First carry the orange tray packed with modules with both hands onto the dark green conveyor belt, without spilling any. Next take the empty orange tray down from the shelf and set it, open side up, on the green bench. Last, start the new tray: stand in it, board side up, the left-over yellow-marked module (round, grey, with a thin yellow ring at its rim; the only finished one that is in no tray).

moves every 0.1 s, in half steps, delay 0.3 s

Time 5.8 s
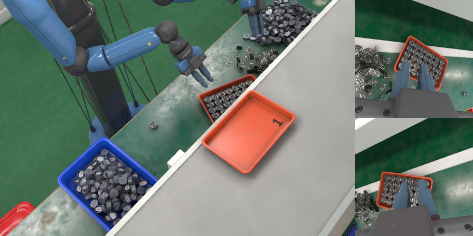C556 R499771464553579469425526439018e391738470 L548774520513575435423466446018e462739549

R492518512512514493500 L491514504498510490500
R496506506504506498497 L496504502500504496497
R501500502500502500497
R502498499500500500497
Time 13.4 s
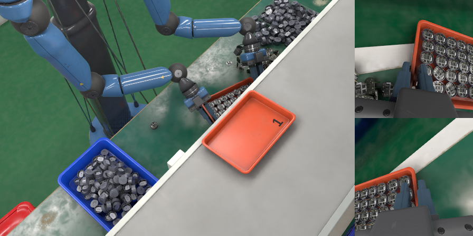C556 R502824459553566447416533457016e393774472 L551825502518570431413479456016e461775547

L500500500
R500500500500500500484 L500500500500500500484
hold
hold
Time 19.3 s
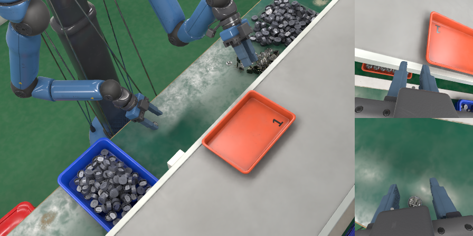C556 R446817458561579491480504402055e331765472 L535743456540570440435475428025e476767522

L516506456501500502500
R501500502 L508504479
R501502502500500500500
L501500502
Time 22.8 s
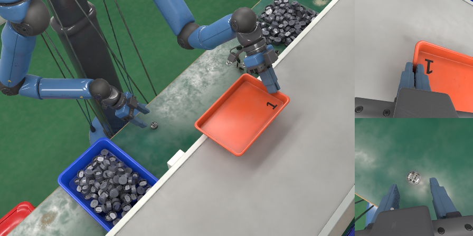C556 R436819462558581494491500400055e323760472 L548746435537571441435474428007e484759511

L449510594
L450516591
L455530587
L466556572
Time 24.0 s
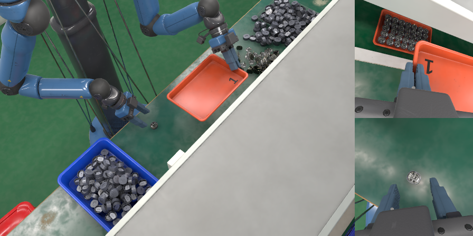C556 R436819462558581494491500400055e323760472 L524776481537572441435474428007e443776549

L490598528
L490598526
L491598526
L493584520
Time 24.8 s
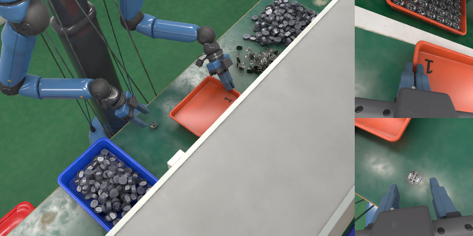C556 R436819462558581494491500400055e323760471 L521820493537571441435474428007e424773556

hold
hold
L500500500
hold
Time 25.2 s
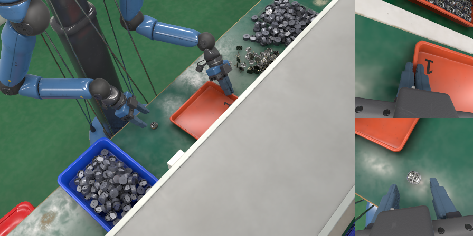C556 R436819462558581494491500400055e323760471 L520828493537572441435474428007e425773556

hold
hold
L500500500500500500514
hold
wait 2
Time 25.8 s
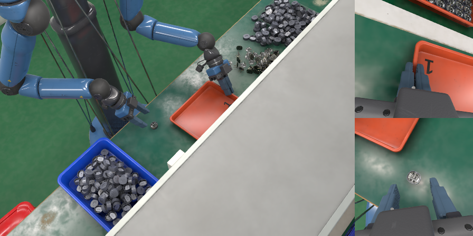C556 R436819462558581494491500400055e323760471 L520828493537572441435474428007e425773556

hold
hold
R502504499 L501490502500500500503
R508512499 L503470507
R516520497 L508446514504498498510
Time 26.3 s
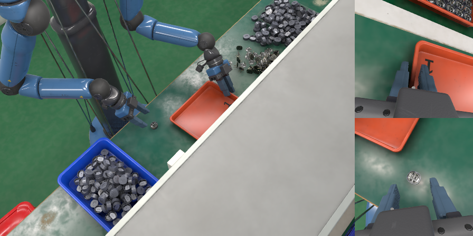C556 R436819462558581494491500400055e323760471 L520828493537572441435474428021e425773556

R523528497 L514426518512494493500
R523532499500500500496 L517418519519490489509
R519530498 L518422516522488486500
R514524498500500500493 L517434514522488486504
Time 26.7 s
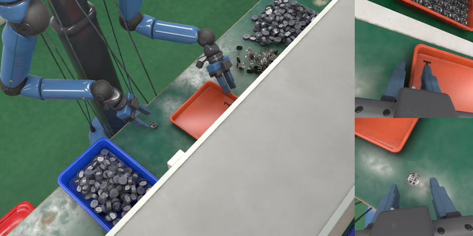C556 R438822462558581494491500400055e325762472 L521821495538572442436475428034e424773555

R513518499 L514452512519492488500
R509514500 L509470507512494493500
R504506500 L503486503
hold
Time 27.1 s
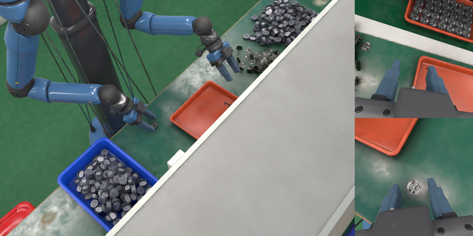C556 R443828461558581494491500400048e330765471 L525805499549576457441493420047e425773558

hold
R500500500500500500477
hold
hold
hold
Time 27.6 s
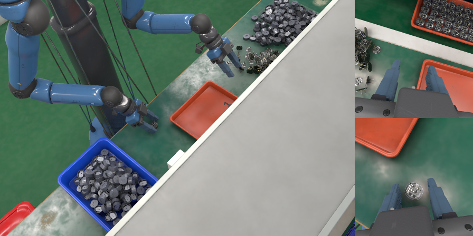C556 R444830461558581494491500400048e332766471 L526800500552577463443500418047e426773558

hold
hold
hold
hold
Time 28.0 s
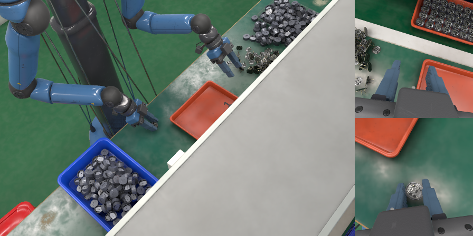C556 R444830461558581494491500400029e332766471 L526801500552577463443499418047e426773558

R504478500
R512454503
R532442508500498500500
R554444514
R576464519500496500500
R592486526500494500500
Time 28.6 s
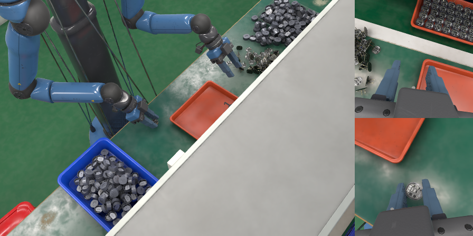C556 R446823462558581494491500400029e332766471 L526801500552577463443499418047e426773558

R599498527500494500500
R598500525500494500500
R596500526500494500500
R594502527500494500500
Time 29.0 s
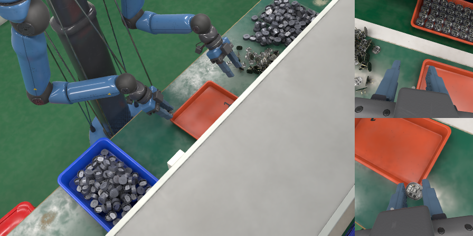C556 R464817467558581496494500400029e347772467 L526801500552577463443500418047e426773558

R588510523
R576520519500496500500
R554534514
R530544509502498499500
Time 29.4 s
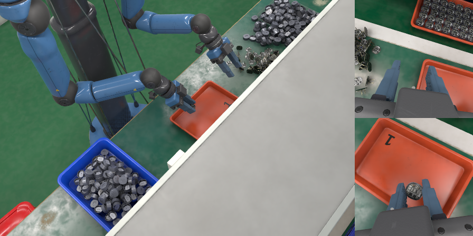C556 R485818473558581498498499400029e369776467 L526801500552577463443500418047e426773558

R512542503
R504534500
R502518499
R500504500
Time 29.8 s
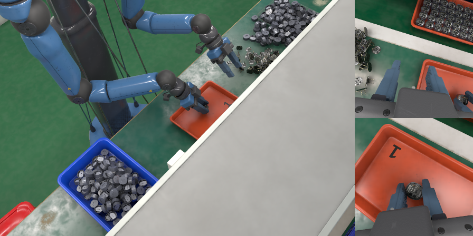C556 R496826476558581500500500400029e382776468 L526801500552577463443499418047e426773558

hold
hold
R498500501500500500513
hold
R500500500
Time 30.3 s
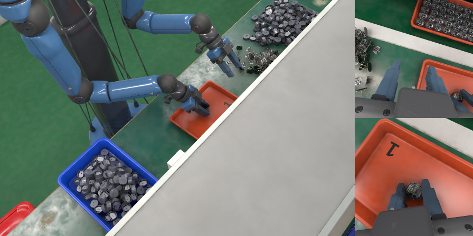C556 R496829476558581500500500400029e382775468 L526801500552577463443499418047e426773558

hold
hold
hold
R496490500500500500503
R487472501
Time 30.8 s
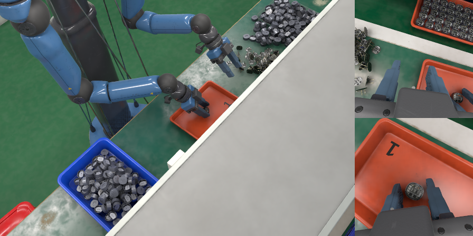C556 R496830476558581500500500400042e382775468 L526801500552577463443499418047e426773558

R475452502500500500506
R465432500
R461424500500500500506
R463426501
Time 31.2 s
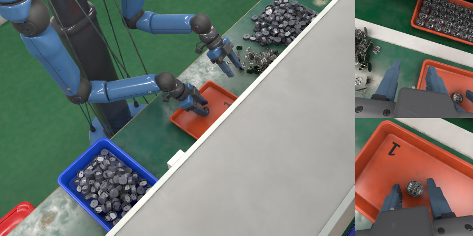C556 R494825476558581500500500400051e381776468 L526801500552577463443499418047e426773558

R470438500498500501503
R478456501
R489474500
R496490500
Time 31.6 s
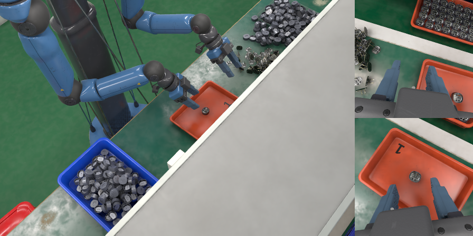C556 R486809476559581500500500400060e374776468 L526801500552577463442499418047e426773558

hold
hold
hold
hold
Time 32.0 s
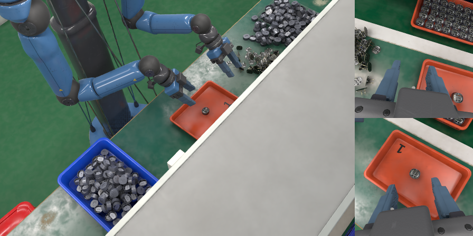C556 R484805476558581499500499400060e372776467 L526801500552577463443499418047e426773558

hold
hold
hold
hold
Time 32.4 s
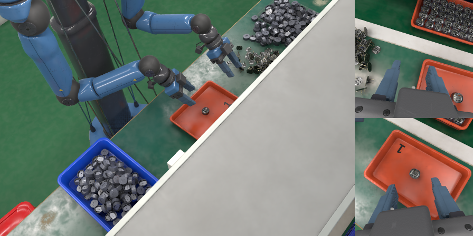C556 R484805476558581499500499400060e372776467 L526801500552577463443499418047e426773558

hold
hold
hold
hold
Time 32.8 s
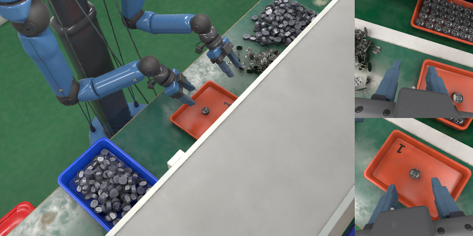C556 R484805476558581499500499400060e372776467 L526801500552577463443499418047e426773558

done
